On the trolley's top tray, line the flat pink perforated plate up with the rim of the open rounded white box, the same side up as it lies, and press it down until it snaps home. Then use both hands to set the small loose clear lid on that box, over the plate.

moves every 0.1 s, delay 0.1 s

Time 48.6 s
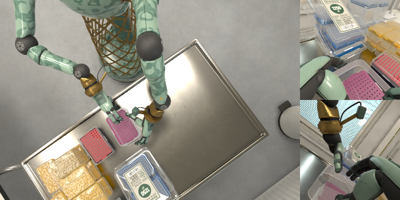C585 R469728259541582459533445423041t512513604i518567605m504567605e393704320 L481731245427568501471467590081t513520598i518402599m503401600e499654301

R495501499
Rt501502500
R500500502
Rt501502501
hold
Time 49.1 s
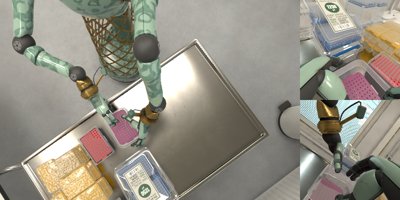C585 R466729257540582459533446423042t513512604i518567605m504567605e391705320 L479732243426568500470467590081t513520598i517402599m503401600e497655301

Li500501501m501501501
hold
Li501501501
Rt500502500
R500502502 L499501503m500502500
R500505502 L499505503499501500500i500502501
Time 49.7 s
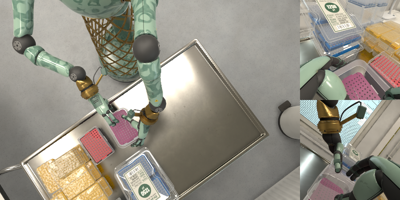C585 R466729257540582459533446423042t513512605i518567605m504567605e391705320 L478732243426568500470467590081t513520598i518402599m504401601e497655301

R500507502499500500500t500502499 L500507503
R500508502 L499507503499500500500
R499508502 L499507503i499502500
R499507502t500503500 L499507503
R499505501 L498505503
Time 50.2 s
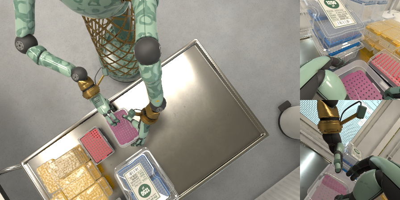C585 R466733258540582459533445423042t513512604i518567605m504567605e392707322 L479736244426568500471468590081t513520598i518402599m504402600e498658299

R498503502t499503500 L497504504
R496502502 L495502504
R495501503 L494501504
R494500503500500499500 L494500504m499501501
R495501502499500498500 L495500504500500499500
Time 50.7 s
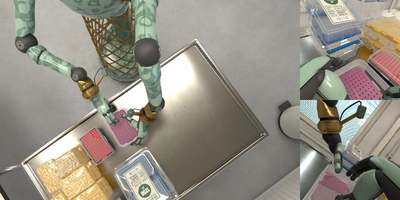C585 R465735258540582459533445423042t512512604i518567605m504567605e391708322 L477738244426568500471468590081t513520598i518402599m504401600e498659299

R496502502499500497500t501503500 L496500503500500497500i500501501
R496505502500500496500 L496501503499500496500m500502500
R496505502499500495500 L496502503499500495500
R496506502499500494500 L495503504500501494500i501502501
R496507502499500494500 L496503504500501494500
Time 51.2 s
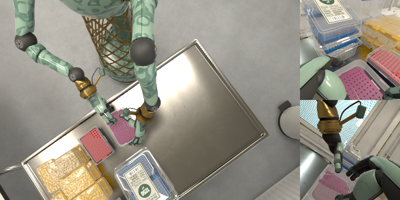C585 R463736258545579458529442424042t512512604i518567605m504567605e389711325 L476739244430572499469471591081t513520598i517402599m503401600e495658299

R496507502499501495500 L496503503499500495500
R497507502500501496500 L497505503499500496500
R499506501500500498500 L498506503m501502501
R500506501 L499506503
R500506501 L499505503
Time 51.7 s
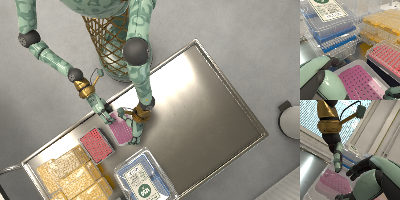C585 R462740259551574457524440424042t513512604i518567605m504567605e390716329 L475741245437577499467474591081t513520598i518402599m503401600e491659299

R500505501 L499505503
R500504501 L499505503
R499503501 L499503503
Li499502500
hold
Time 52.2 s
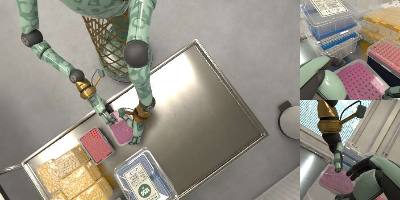C585 R462743259551575458524440424041t513513604i518567605m504567605e391718330 L475744245437577499468474591081t513520598i518402599m504401600e491661299

Lm499502501
hold
R499499503t500501500 L499500501i500502501
R498499505 L501500499m500502500
R496494507 L502493498i500501501
R495484507t500499500 L502481500i500499500m500499499
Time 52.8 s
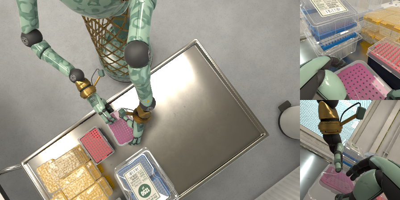C585 R462743259551574458524440424041t513513604i518567605m504567605e391718330 L475744244436577500468474591081t513520598i518403599m503403601e492661298

R490475510e484491498 L507472508
R481470514e475488500 L518470520i500499500
R473472516e467483502 L526473530
R466476516e464482507 L531478537
R465481515e466483512 L531483537
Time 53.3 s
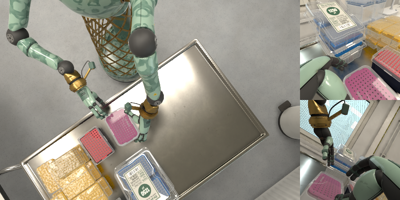C585 R454730265551574457524440424041t513513604i518567605m504567605e379712331 L483731250437577499467474591081t513520598i518402599m503402600e496648304

R468485513 L527486532
R474488510 L522489526
R480491508 L517492520
R488494505 L511496513
R495498503 L504499506
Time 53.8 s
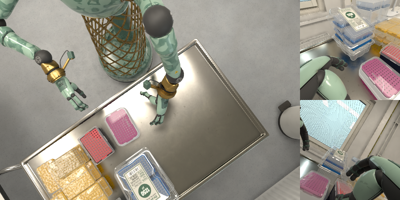C585 R438722271551574457524440424041t513513604i518567605m504567605e364704338 L497723265436577499467474591081t513520598i518402599m503402600e505639312

hold
hold
hold
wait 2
L500499502
hold
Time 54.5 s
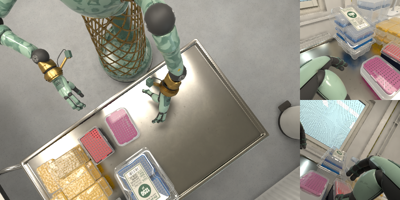C585 R437722272551574457524440424041t513513604i518567605m504567605e363703339 L498723266436577499468474591081t513520598i518402599m503402600e506638313

hold
hold
hold
L499500502
hold
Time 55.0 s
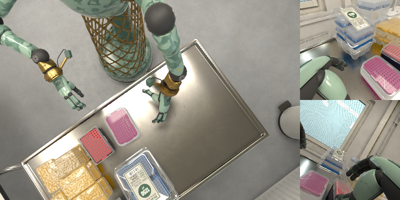C585 R437722271551574457524440424041t513513604i518567605m504567605e363703339 L499723266436577499468474591081t513520598i518402599m503402600e506638313

hold
hold
hold
hold
hold
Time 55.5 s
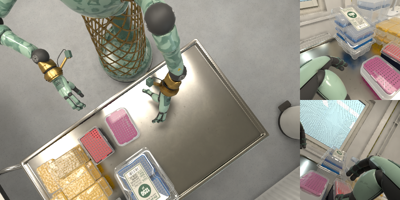C585 R437722271551574457524440424041t513513604i518567605m504567605e363703339 L498723266436577499468474591081t513520598i518402599m503402600e506638313

done
